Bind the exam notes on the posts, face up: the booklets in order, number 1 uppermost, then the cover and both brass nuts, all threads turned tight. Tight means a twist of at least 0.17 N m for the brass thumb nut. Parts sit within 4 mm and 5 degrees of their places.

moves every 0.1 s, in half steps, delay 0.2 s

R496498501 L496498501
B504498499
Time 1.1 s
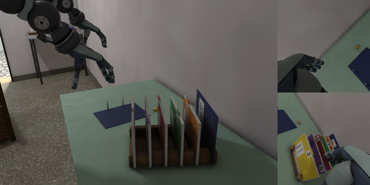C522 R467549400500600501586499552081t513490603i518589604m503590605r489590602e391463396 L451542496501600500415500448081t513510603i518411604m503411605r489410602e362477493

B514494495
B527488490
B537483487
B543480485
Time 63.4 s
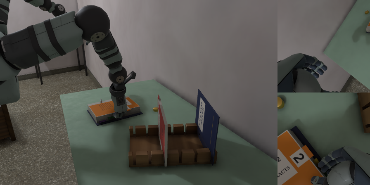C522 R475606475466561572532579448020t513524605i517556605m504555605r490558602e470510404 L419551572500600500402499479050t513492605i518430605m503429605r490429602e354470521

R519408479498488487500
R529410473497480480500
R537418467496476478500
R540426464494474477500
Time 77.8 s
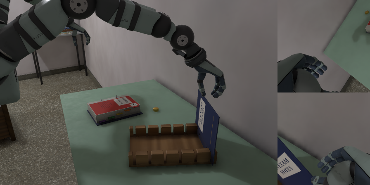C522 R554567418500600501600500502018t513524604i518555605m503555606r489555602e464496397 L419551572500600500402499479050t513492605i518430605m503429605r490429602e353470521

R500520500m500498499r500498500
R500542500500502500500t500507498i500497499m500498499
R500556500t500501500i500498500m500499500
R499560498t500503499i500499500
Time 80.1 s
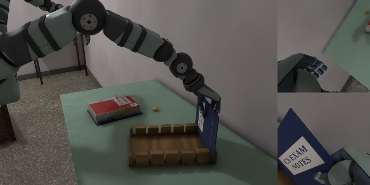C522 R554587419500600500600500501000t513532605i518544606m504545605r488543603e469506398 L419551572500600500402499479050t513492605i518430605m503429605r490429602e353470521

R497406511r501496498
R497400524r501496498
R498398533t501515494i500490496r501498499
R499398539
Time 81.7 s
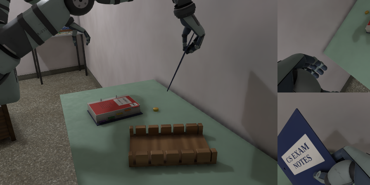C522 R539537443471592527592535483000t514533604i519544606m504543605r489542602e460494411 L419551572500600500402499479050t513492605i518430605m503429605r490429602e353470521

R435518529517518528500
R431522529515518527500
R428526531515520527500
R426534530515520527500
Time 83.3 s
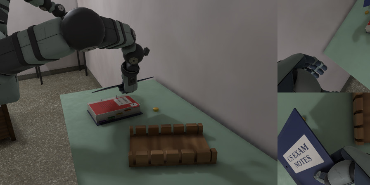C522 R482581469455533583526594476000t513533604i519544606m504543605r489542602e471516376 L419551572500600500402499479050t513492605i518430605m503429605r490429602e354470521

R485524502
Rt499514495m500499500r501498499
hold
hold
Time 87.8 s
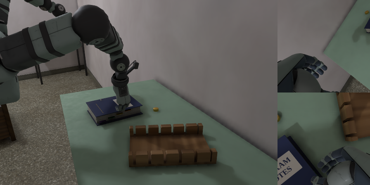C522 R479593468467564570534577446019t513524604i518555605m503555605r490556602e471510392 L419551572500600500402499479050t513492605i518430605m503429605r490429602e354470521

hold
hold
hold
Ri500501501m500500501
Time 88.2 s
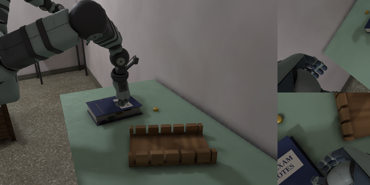C522 R479590468467564569534577446019t513524604i518555605m503555605r490555602e470508392 L419551572499600500402499479050t513492605i518430605m503429605r490429602e354470521

Rt500492502i500510503m500506502r500496498
Rt499480502i501519502m500517503r501485488
Rt500471500i502528499m501527501r502477469
Rt500474497i502523497m502528498r502484460
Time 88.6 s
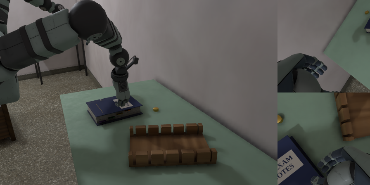C522 R479590468467564570534577446028t513519605i518561607m503558606r490552600e470508392 L419551572500600500402500479050t513492605i518430605m503429605r490429602e354470521

Ri501515497
Rm501509498
Rr500500495
Rr500501497
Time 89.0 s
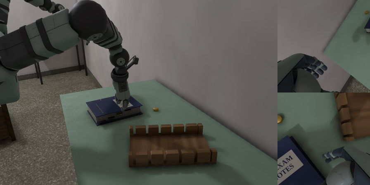C522 R479590468467564570534577446081t512492604i520587605m505587606r492532561e470508392 L419551572500600500402499479050t513492605i518430605m503429605r490429602e354470521

R502500501499496498500t500507501i500496501m500497500 L494496505
R516500509499478489500t500510501i500492501m500494500 L482484532e515506507
R528500519498462479500t500512501i500490501m500491500 L467472561e527510514
R532502524499456475500t500511500i500490500m500490500 L462468572e526516525
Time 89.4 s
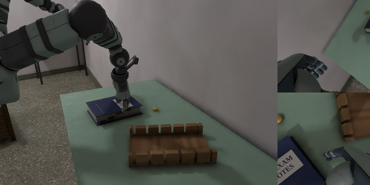C522 R479591469465565568537576447081t512494604i520586605m505588605r492534556e470508394 L418550574500600500402500479050t513492605i518430605m503429605r490429602e355470522

R532502524499456477500t500507500i500490500m500489500 L462470572e515522534
R533502522497456476500t500506500i500491500m500489500 L462470572e496530543
R533502522499456475500t500505500i500496500m500495500 L464472564
R532502520499456475500i500497500m500496500 L479482535
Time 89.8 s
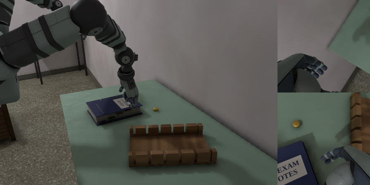C522 R487591474457573554565566463056t513506604i520573606m505575605r492534556e468506403 L410544590499600500402499479050t513492605i518430605m503429605r490429602e357474528

R532502520499456475500t500506500m500499500r500500499 L494492507
R532502520499456477500t500501500m500499500
R532504520499456477500t500503500i500499500m500499500
R531502522499456475500t500498500
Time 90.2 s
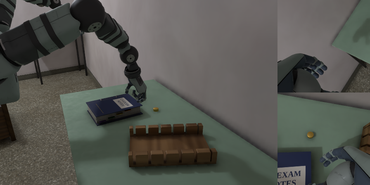C522 R494592479456582537585551488046t513511604i520569606m505570605r492534555e466506410 L406541597500600499402500479050t513492605i518430605m503429605r490429602e355477532

R529502523499456475500m500499500
R529502521499456477500
R529502521499456477500r500500501 L499498498
R530502519499456475500
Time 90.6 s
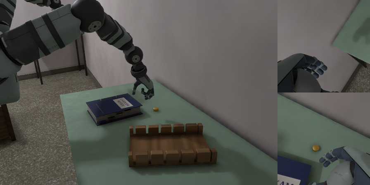C522 R500593483461589524592536514046t512511604i520569606m505569605r492534555e465506414 L407541597500600500402500479050t513492605i518430605m503429605r490429602e355477532

R530502519499456475500
R529502521499456477500
R527504521499456477500
R527504521499456475500
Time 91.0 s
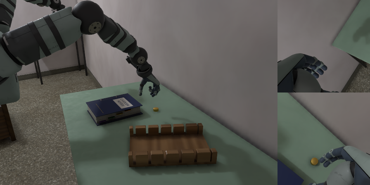C522 R508594487473596510587520545046t512510604i520569606m505569605r492534556e464509419 L407541597500600500402500479050t513492605i518430605m503429605r490429602e355477532

R528504519499458475500
R528508519499456477500
R526520516498460479500
R516538509500476485500
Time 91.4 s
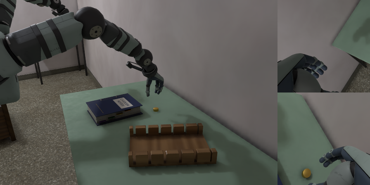C522 R515595492489599502570506571046t512510604i520569606m505569605r492534556e464513423 L407541597500600500402500479050t513492605i518430605m503429605r490429602e355477532

R505554504502488494500
R501558498
R499552498
R499530498
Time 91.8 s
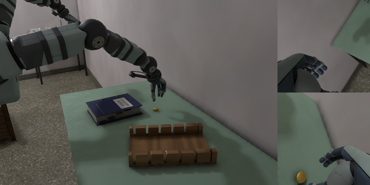C522 R519604495500600500554500584046t512510604i520569606m505569605r492534556e465522426 L407541597500600500402500479050t513492605i518430605m503429605r490429602e355477532

hold
hold
hold
hold
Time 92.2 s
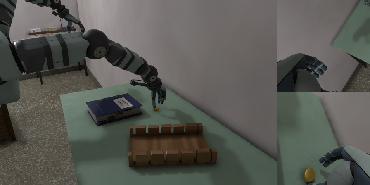C522 R519611495500600500554500584046t512510604i520569606m505569605r492534556e465528427 L407541597500600500402500479050t513492605i518430605m503429605r490429602e355477532

R491506495t500502500i500498500m500498500 L519512479501510498500t500498500i500502500m500502500r500502500
R483516493t500505500i500495500m500495500 L537528461499520498500t500495500i500505500m500505500r500505500
R487518494t500505500 L542532456499522498500i500505500m500505500r500505500
R495516494t500505500i500495500m500495500 L540532456499522496500t500495500i500505500m500505500r500505500
R499514498t500504500i500494500m500495500 L540532456497524495500t500496500i500505500m500505500r500505500
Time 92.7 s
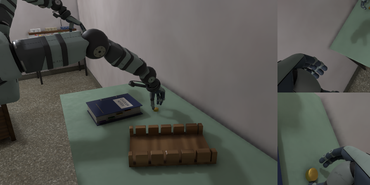C522 R517613495500600500554500584041t512513604i520565606m505566605r492534556e465528427 L412545592501600499401501488044t513489605i518433605m503433605r490432602e358477532

R499510498t500504500i500494500m500495500 L540532456497524495500t500496500i500505500m500505500r500505500
Rt500504500i500494500m500495500 L540532456499522496500t500496500i500505500m500505500r500505500
Rt500504500i500494500m500495500 L540532456499522496500t500496500i500505500m500505500r500505500
Rt500504500i500494500m500495500 L542532456497522495500t500496500i500505500m500505500r500505500
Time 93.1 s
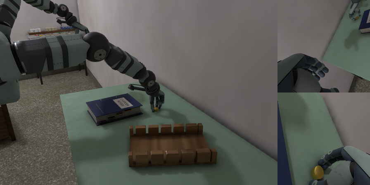C522 R517616495500600500554500584031t513517604i520559606m505561605r492534556e465530427 L420552584504600497400504504034t513485605i518438605m503438605r490437602e361479534

Rt500504500i500494500m500495500 L542532456497522495500t500495500i500505500m500506500r500505500
R499490498t500504500i500494500m500495500 L540532456499524496500t500495500i500505500m500506500r500505500
R499478498t500499500i500499499m500495500 L540532456499524496500t500495500i500505500m500506500r500505500
R499456498t500503500i500497499m500499500 L540532458499522496500t500495500i500505500m500506500r500505500
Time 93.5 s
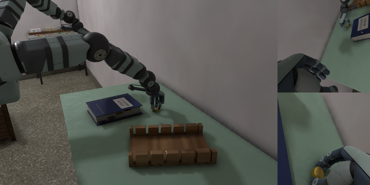C522 R517616495500600500554500584020t513521605i520553606m505554605r492534556e465530427 L431560573507600495403507523022t513479605i518445605m503445606r490444602e369483536

R495438496t501510497i499495498m500498498r500500498 L540532456499522496500t500495500i500505500m500506500r500505500
R485428500498492499500t501516496i499493498m500496498 L540530456497524495500t500495500i500505500m500506500r500505500
R472432502498480499500t501516495i499492497m500494497r500500497e498454485 L540530456497524495500t500495500i500505500m500506500r500505500
R454454507500466500500t501515496i498491497m500493497e498466485 L540532458499522496500t500494500i500506500r500505500
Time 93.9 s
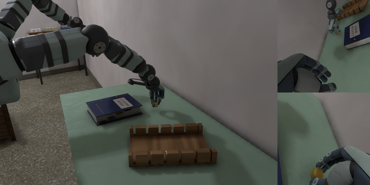C522 R517608495500600500554500584019t513521605i520551605m505553605r492534556e465523426 L439567565508599493408510537011t513474605i518450605m503452606r490450602e374487538

R439478509502456501500r500500498e498480491 L542534456499522496500t500494500i500505500r500505500
R433492509500452500500t502514496r500500498 L542532456499522498500t500494499
R432492511500450500500r500500498 L540532456499524498500t500497499i500503499m500502499
R430492510501450502500 L540532456497524495500t500493497i500505498m500503498
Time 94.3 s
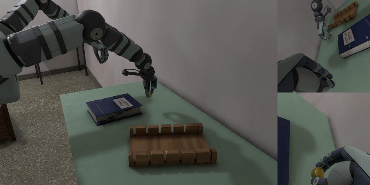C522 R506598497501600500528500596017t512523604i520551605m505553605r492534552e464513423 L450575555510599490418514555000t513467605i518457606m503458606r490456602e384496540

R433492509501450502500r500500498 L540532456497522495500t500494498m500502499
R432492511500450500500 L540532456499522496500t500496499i499503499
R430492510500450500500 L540532456499522496500i499503499
R430492510502450501500r500501498 L538530457499520496500
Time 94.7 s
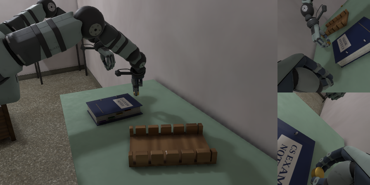C522 R493597500500600500495500600017t512523604i520551605m505553605r492534550e463512424 L458582547510599487427517567000t513465604i518458605m503459605r490458602e391503540

R432492511502452501500 L535528460499518496500
R432492511499452502500 L533526460499516496500
R433492509499452502500 L529526459499512498500
R433494509500450500500r500501499 L524522461499510498500
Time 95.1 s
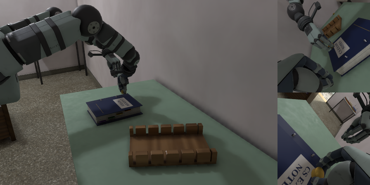C522 R476595503501600501454500589017t512523604i520551605m505553605r492535548e460511429 L468590537511598484441519578000t512466604i518458606m503459605r490458602e400516539

R432492511500450500500 L520520462
R430492510500450500500 L517518465500504500500
R434496510502454501500 L514516467
R450516508501464502500 L514514469501502498500
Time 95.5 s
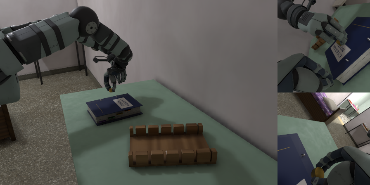C522 R463594506500600500427500568017t512523604i520551605m505553605r492536547e456512434 L473594530511598483446521581000t512466604i518458606m503459605r490458602e403521537

R465532504499476502500 L514514467
R482524499500488500500 L514514469500500500500
L512514468
L512514468
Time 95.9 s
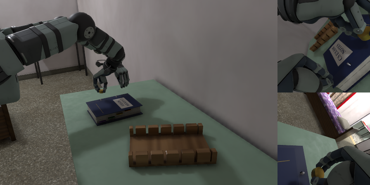C522 R451598508500600500410500544017t512523604i520551605m505553605r492536547e452518441 L477599523512598482447521582000t512466604i518458606m503459605r490458602e408524533

L512514468
L511512470
L511512472
L506508481
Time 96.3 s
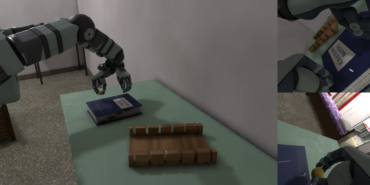C522 R451598508500600500410500544017t512523604i520551605m505553605r492536547e452518441 L480602517511598482447521582000t512466604i518458606m503459605r490458602e410525530

L500500492
hold
hold
hold
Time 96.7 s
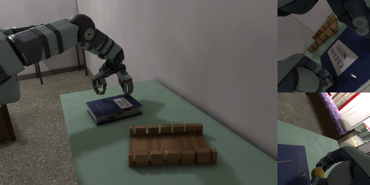C522 R451598508500600500410500544017t512523604i520551605m505553605r492536547e452518441 L482604514511598482447521582000t512466604i518458606m503459605r490458602e411526529

hold
R501504490
R501510482
R500512479500498500500
R499512481
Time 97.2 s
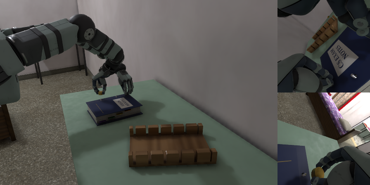C522 R451599507500600500410500544017t512523604i520551605m505553605r492536547e453517441 L481604514511598482447521582000t512466604i518458606m503459605r490458602e411526529

R500510487
R498506493t503515496i499492498
R497504497
R496504501
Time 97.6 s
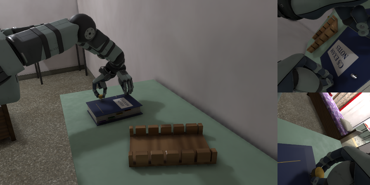C522 R452602504500600500410500543017t512523604i520551605m505553605r492536547e453517440 L481604514511598482447521582000t512466604i518458606m503459605r490458602e411526529

hold
R496502499
R499504498
R499504498
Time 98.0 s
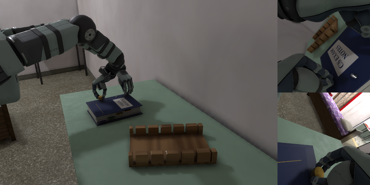C522 R451603505500600500410500543017t514523604i520551606m505553605r492536547e453518440 L481604514511598482447521582000t512466604i518458606m503459605r490458602e411526529

hold
hold
hold
R499500496
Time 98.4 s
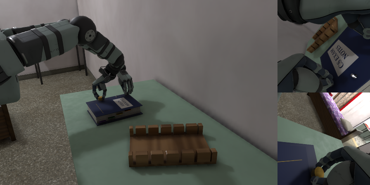C522 R451604505500600500410500543017t514523604i520551606m505553605r492536547e453519441 L481604514511598482447521582000t512466604i518458606m503459605r490458602e411526529

R499504496
R499506498500506500500t500514496
R499502498500514500500
R499502498500530500500
R499502498498548499500
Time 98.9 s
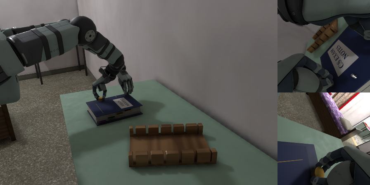C522 R451605505500600500411500546016t513523604i520551606m505552605r492536547e453519440 L481604514511598482447521582000t512466604i518458606m503459605r490458602e411526529

R499500498499564498500
R499500498501582498500
R499502498500592500500
R499500498498594499500
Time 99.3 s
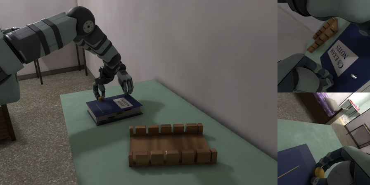C522 R451605505500600500443500582016t512522604i520550606m505553605r492536547e453509436 L481604514511598482447521582000t512466604i518458606m503459605r490458602e411526529

R499500496498594499500t504515496
R499502496499596498500
R499500496499574498500
R497500495500534500500
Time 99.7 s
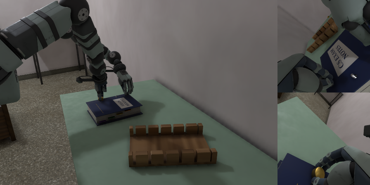C522 R451605505500600500503500600016t512523604i520550606m505553605r492536547e451502435 L481604514511598482447521582000t512466604i518458606m503459605r490458602e411526529

R497500495500508500500
hold
hold
L497504497
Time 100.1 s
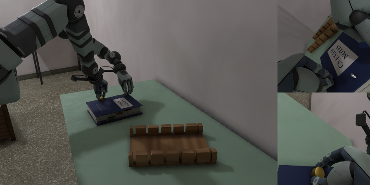C522 R451605505500600501527499596016t513523604i520551606m505553605r492536547e446500438 L482604514511598482447521582000t512466604i518458606m503459605r490458602e411526529

L497514497
L499516498
Lt501495498i500505498
L497508495t501490496i500507497m500503499
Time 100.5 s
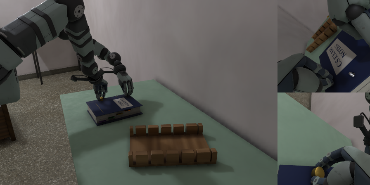C522 R451605505500600500527499596016t513523604i520551606m505553605r492536547e446500438 L482605514512598482447521582000t513465604i518457606m503459605r490458602e411527529

Lt501488495i499509496m500503498
hold
Rt502510498i499494498m500495498 L497508495t501490495i499508497
Rt501503500i500498500m500498500 L497512495
Rt500499500i500501500m500501500 L497514495i499508497
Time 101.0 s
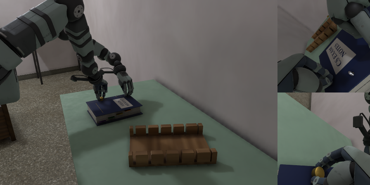C522 R451605505500600500527499596016t513523604i521551606m505553605r492536547e446500438 L482605514512598482447521582000t512463603i518458605m503460604r490458602e412528529

L497518495
Rt500499500i499501500 L497522495
Rt500499500m500500499 L497524495i498508497
Rt500496500i500503500m500502500 L497528497
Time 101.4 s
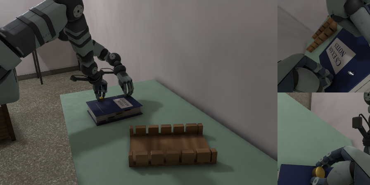C522 R451604504500600500527500596020t513522604i521553606m505556605r492536547e446500438 L482606514512598482448522582000t512462602i519458605m503460604r490458602e412529529

Rt500493500i500509499m500506500r500499503 L497530497
Ri500510499m500508500r500498505 L497530495t502490497i498509496
Rt500497500i500507499m500505500r500498506 L497532495
Ri500502500m500501500r500499505
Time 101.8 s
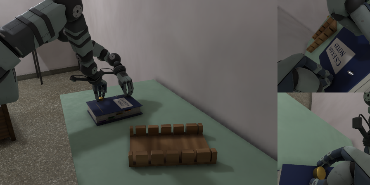C522 R451605504500600500527500596030t512517604i520559606m505560605r492535548e446500438 L482606514513598482448522582000t512462602i519458605m503460604r490458602e412530529

hold
R504502499500490500500r500500502
R502502499499454502500
R502500499499420502500
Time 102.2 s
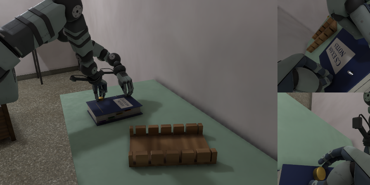C522 R451605504501600500525500597035t512515604i520563606m505563605r492534554e447501438 L482606514513598482448522582000t512461602i518457606m503459604r490458602e411530529

R504500499502404501500
R502500499502410501500
R502500499502446501500
R502500499500482500500
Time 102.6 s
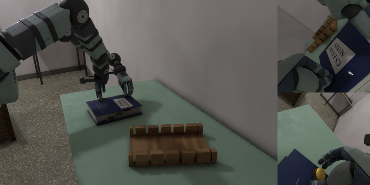C522 R451605504501600500460500592035t512515604i520563606m505563605r492533555e452506436 L482606514513598482448522582000t511461602i518458605m503460604r490458602e412530529

hold
hold
hold
hold
R502502501
